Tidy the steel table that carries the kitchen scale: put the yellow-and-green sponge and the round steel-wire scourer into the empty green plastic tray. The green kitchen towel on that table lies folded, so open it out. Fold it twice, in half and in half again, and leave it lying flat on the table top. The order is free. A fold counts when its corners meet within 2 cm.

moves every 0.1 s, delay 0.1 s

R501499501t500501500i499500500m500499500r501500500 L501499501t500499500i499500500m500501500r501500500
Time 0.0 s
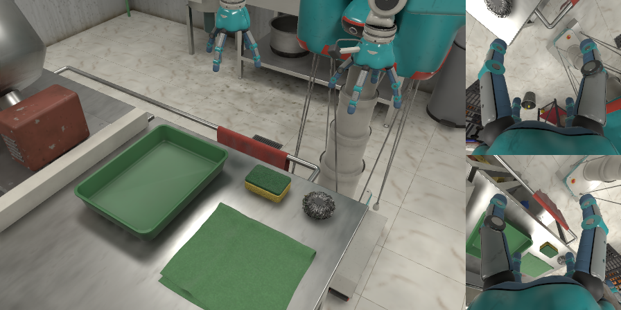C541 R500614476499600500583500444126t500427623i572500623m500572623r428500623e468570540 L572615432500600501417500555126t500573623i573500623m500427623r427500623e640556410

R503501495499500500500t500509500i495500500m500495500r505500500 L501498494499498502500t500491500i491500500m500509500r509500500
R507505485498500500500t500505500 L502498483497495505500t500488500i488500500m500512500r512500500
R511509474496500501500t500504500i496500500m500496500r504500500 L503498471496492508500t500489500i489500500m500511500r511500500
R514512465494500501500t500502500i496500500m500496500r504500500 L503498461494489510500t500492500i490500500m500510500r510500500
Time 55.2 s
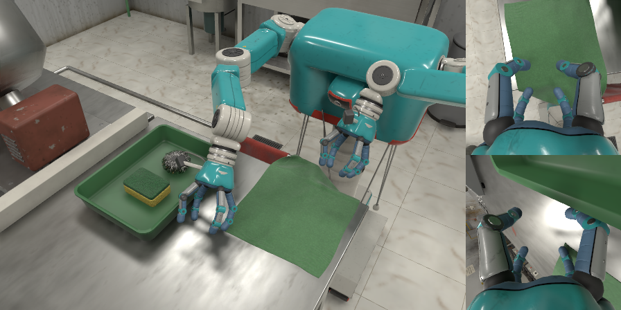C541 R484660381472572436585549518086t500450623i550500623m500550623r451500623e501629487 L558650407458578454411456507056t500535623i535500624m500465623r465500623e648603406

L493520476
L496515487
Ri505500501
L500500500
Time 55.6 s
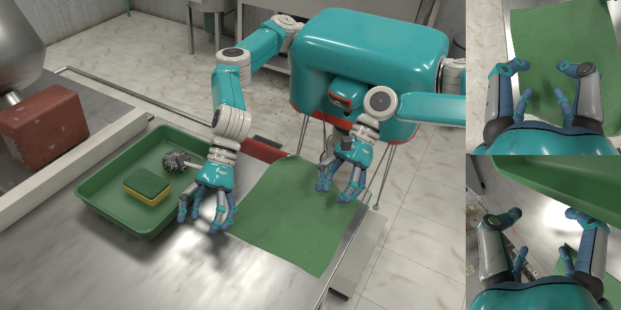C541 R484660381472572436585549518086t500450623i550500623m500550623r451500623e501629487 L555658398457576452411454507056t500535623i535500624m500465623r465500623e648610404

hold
R500503500
Ri505500500
hold
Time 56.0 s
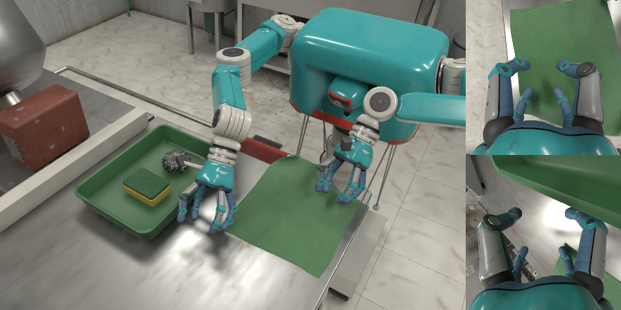C541 R484659381472572436585549518086t500450623i550500623m500550623r451500623e501629487 L555658398457576452411454507056t500535623i535500624m500465623r465500623e648610404

hold
hold
hold
Rm500503499
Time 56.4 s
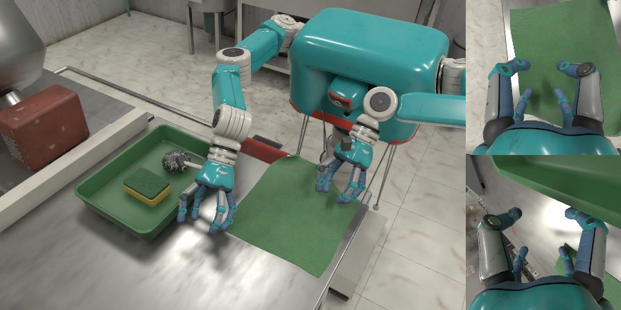C541 R484659381472572436585549518086t500450623i550500623m500550623r451500623e501629487 L555658398457576452411454507056t500535623i535500624m500465623r465500623e648610404

hold
hold
Rm500502500
hold
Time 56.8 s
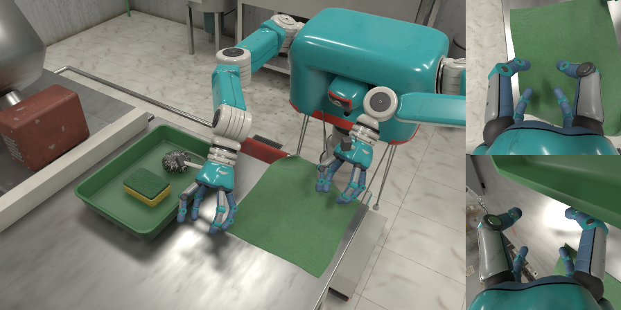C541 R484659381472572436585549518087t500450623i550500623m500551622r451500623e501629487 L555658398457576452411454507056t500535623i535500624m500465623r465500623e648610404

hold
hold
Rm500501501
hold
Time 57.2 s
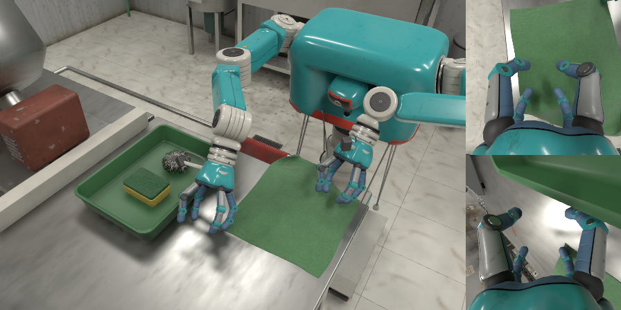C541 R484659381472572436585549518087t500450623i550500623m500550623r451500623e501629487 L555658398457576452411454507056t500535623i535500624m500465623r465500623e648610404

hold
hold
Ri505500499 L500506500
Rm500501500 L500513500e498504499
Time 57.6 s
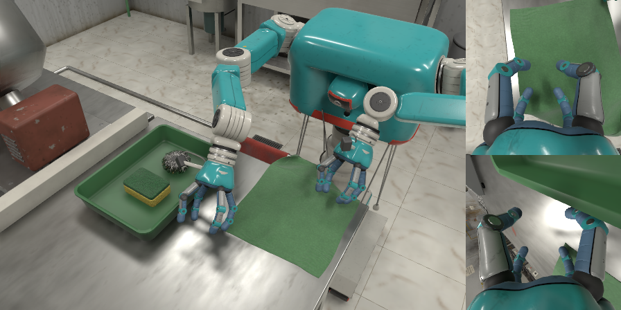C541 R484659381472572436585549518086t500450623i550500623m500550623r451500623e501629487 L555658398457576452411454507056t500535623i535500624m500465623r465500623e648610404

L500516501
L500514501
Ri504500500 L500509501
hold
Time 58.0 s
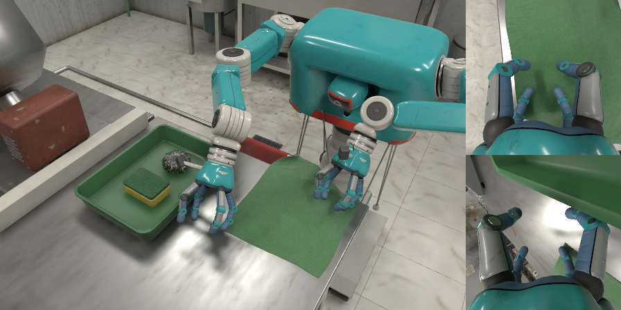C541 R484660381472572436585549518086t500450623i550500623m500550623r451500623e501629487 L555664398457576452412454507054t500535623i535500624m500467622r467500623e647612403

hold
Lr496500501
Ri504500501 Lm500496502
Lm500495502r495500502
R500501500t500504500i497500501m500497500r504500500 Lr494500502
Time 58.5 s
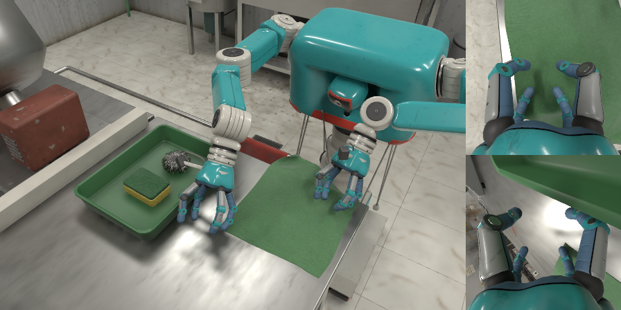C541 R484660381472571436585549518086t500450623i550500623m500550623r451500623e501629487 L555664398457576452412454507053t500535623i535500624m500468622r468500622e647612403

R500490501t500511500i488500500m500488500r512500500 Lm500494502
R503478503t500511500 Lr493500502
R515475512500500500500t500511500i488500500m500488500r511500500 Lm500493502
R527483523501500499500t500503499i495500499m500495499r505500499 Lr492500502
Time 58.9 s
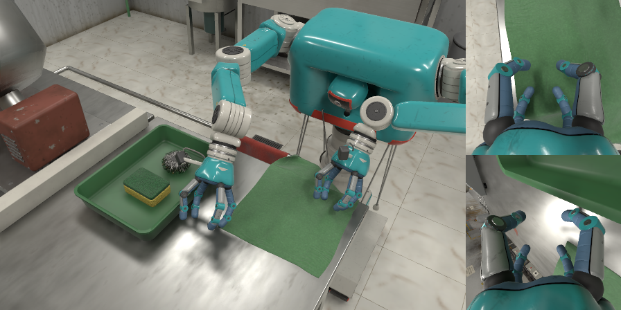C541 R485656381472572436585549518070t500459624i542500623m500542623r459500623e500627487 L555664398457576452411454507053t500535623i535500624m500468623r468500623e647612403

R534491531502500499500t500512497i484500496m500483496r517500496e475490518 Lm500492501r492500501
R538495534502500499500t500504499i495500499m500495499r505500499e479488518 Lr491500501
R542496535502500499500t500511497i485500496m500485496r515500496 Lm500491501
R542495536502500499500t500497501i505500502m500506502r494500502 Lr491500501
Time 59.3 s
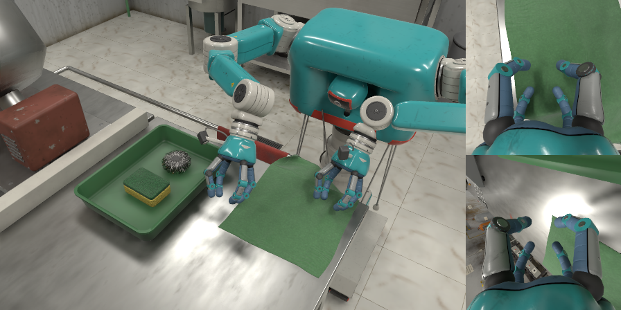C541 R498651393472573438586548519047t500469622i530500621m500529621r471500621e491622494 L555664398457576452412454507054t500535623i535500624m500467623r467500623e647612403

R543497537503499499500 Lr491500501
R542496536t500494502 Lm500491501
R541499534502500499500
R539505532502500499500 Lr490500501
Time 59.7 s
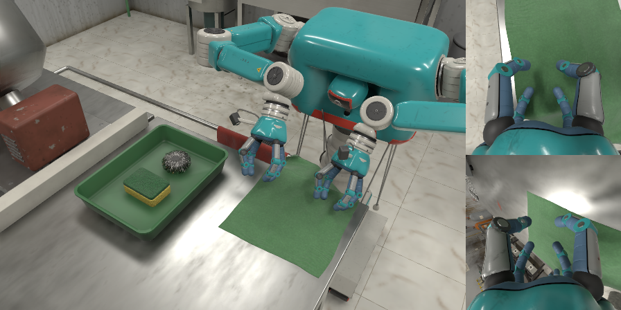C541 R516650408473575439586547520053t500466623i533500623m500533623r467500623e487619498 L555664398456576452412454507055t500535623i535500624m500467623r466500623e647612403

R528513521502500499500
R512520506 Lm500491502
R502519498
hold
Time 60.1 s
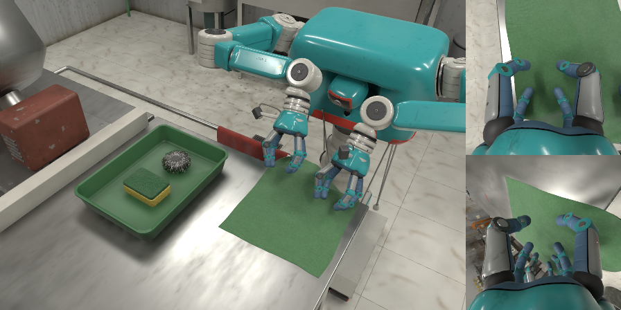C541 R527655417474576441587546521055t500466623i534500623m500535623r466500623e488620497 L555663398456576452412454507056t500535623i535500624m500466623r465500623e647612403

Lr491500502
R500499500 Lm500491501
hold
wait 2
R500499499
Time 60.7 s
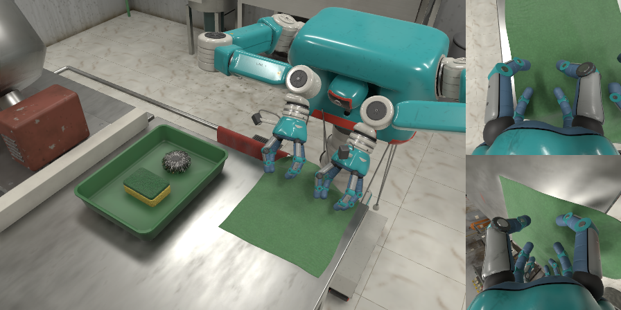C541 R527658417474576441587546521055t500466623i534500623m500535623r466500623e488622497 L555663398456576452412454507056t500535623i535500624m500465623r465500623e647612403

Lr492500502
R500499499
hold
hold
R500504500
